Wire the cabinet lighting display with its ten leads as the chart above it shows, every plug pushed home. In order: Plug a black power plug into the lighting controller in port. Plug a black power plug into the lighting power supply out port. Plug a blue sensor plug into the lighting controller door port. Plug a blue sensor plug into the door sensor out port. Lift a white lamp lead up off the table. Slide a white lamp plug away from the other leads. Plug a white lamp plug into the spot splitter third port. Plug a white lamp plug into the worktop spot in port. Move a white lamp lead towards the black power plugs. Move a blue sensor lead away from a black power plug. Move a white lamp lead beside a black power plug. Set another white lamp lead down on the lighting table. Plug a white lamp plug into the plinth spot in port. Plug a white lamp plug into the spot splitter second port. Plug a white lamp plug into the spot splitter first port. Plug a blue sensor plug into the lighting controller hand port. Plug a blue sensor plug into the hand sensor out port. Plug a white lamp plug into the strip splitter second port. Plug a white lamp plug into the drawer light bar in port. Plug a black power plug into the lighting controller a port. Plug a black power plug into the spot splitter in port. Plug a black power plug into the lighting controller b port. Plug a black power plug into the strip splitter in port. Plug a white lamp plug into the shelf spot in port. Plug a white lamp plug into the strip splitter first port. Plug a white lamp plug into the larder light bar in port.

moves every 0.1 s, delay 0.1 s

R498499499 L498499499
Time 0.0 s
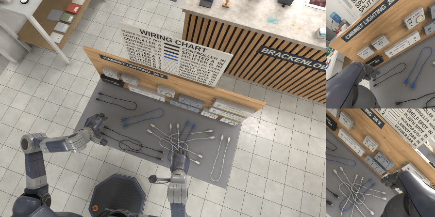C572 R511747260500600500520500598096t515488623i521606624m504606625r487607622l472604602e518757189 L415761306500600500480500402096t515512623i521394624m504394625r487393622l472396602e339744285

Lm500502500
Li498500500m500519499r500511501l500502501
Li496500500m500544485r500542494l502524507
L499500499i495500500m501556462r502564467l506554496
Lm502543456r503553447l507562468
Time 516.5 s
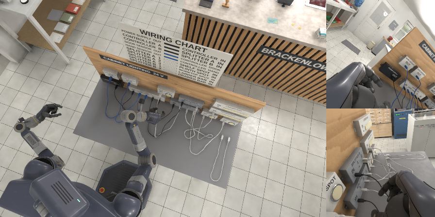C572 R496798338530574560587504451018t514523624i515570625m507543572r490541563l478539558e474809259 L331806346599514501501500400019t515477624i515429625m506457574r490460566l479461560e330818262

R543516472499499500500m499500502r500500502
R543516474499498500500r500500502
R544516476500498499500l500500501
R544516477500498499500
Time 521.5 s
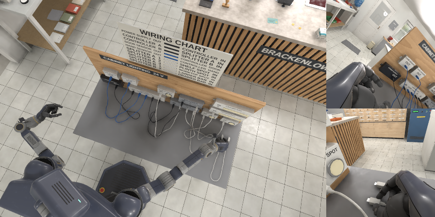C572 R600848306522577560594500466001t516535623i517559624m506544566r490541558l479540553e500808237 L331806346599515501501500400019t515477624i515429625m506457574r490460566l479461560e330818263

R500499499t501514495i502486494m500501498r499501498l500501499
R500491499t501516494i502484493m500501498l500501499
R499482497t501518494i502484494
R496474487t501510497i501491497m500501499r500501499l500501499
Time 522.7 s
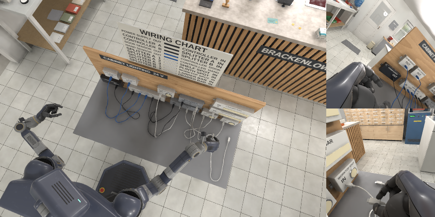C572 R572820305523577560594500465000t515537623i520558625m506546563r490543556l478542550e487817232 L331806346599515501501500400019t515477624i515429625m506457574r490460566l479461560e330818263

R458476519i500476489
R458476520t505522491
R458476521
R459476523e503494516
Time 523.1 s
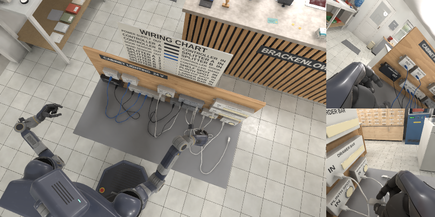C572 R554809314523576560594500465000t514537623i516558625m506545563r490543556l478542550e484817237 L331806346599515501501500400019t515477624i515429625m506457574r490460566l479461560e330818263

R459478525
R461480528500501500500
R465484532t505520492i504479491
R477493538t505517493i503482492
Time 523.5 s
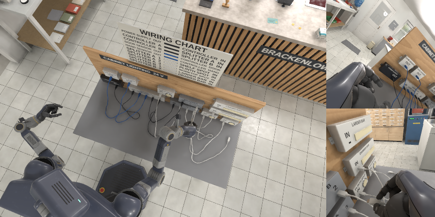C572 R537801327523576560593500464000t515536623i516558625m506545563r490543556l478542550e485812247 L331806346599514501501500400019t515477624i515429625m506457574r490460566l479461560e330818263

R490502541t504509497i502489496
R501508536t502510497
R507510527t501514496i503486495
R507508518t501517494i503484494
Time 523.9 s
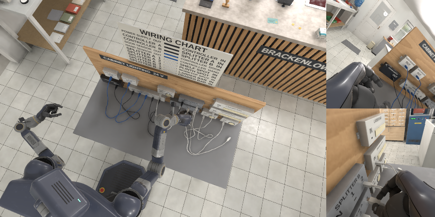C572 R536804343523577560593499464001t517535624i516558625m506545562r490543556l478542550e486807256 L331806346599514501501500400019t515477624i515429625m506457574r490460566l479461560e330818263

R506506512t501520492i503481492
R503503505t501517494i502483493
Rt500509497i501490496
R500499499
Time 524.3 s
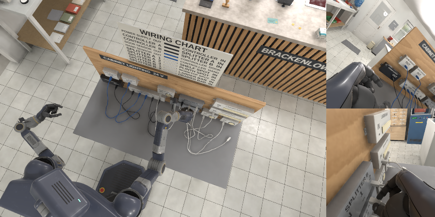C572 R537805346523577560593500464001t517536624i516559625m506545562r490543556l478542550e486805258 L331806346599514501501500400019t515477624i515429625m506457574r490460566l479461560e330818262

hold
hold
hold
R501500498
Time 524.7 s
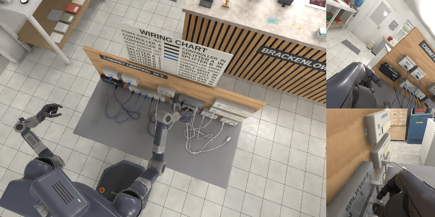C572 R537805346523577560593500465001t517536624i516559625m506545563r490543556l478542550e486805258 L331806346599514501501500400019t515477624i515429625m506457574r490460566l479461560e330818262

hold
hold
R500499498
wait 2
R502499501497497502500e506494503
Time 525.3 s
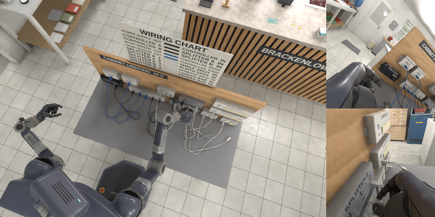C572 R537805346523577560593500464001t517536624i516559625m506545563r490543556l478542550e486805258 L331806346599514501501500400019t515477624i515429625m506457574r490460566l479461560e330818262

R503498504495495503500
R503497504
R502499503
R501499502500499500500
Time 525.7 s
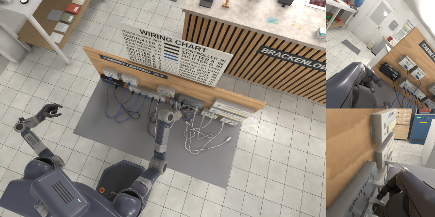C572 R538805348518580557595501469001t517536624i516559625m506545563r490543556l478542550e489802260 L331806346599514501501500400019t515477624i515429625m506457574r490460566l479461560e330818262

R501499501
R501500501500501500500
R500500502
R500500502500501500500t500513496i502487496
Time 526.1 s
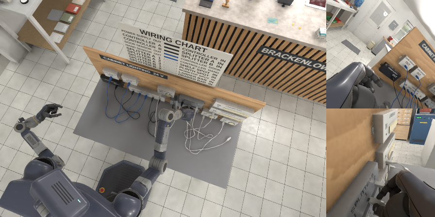C572 R538805349519580557595500468001t516536624i516559624m506545563r490543556l478542550e489802260 L331806345599514501501500400019t515477624i515429625m506457574r490460566l479461560e330818262

R500500503t501515494i503484494
R500500502501501500500t501518493i503482493
Rt503520492i504479491
R500500502t503521491i504476489
